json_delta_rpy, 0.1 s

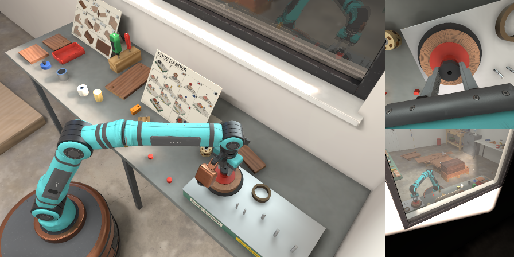R 576 -658 134, 0 0 -100, -8 -100 0, 38. Base. Camera -23 -933 1175, 51 38 -77, 62 -79 2

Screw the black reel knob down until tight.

{"arm": {"rotation": {"roll": 0.0, "pitch": 0.0, "yaw": -4.1}, "grip": 0.25}}
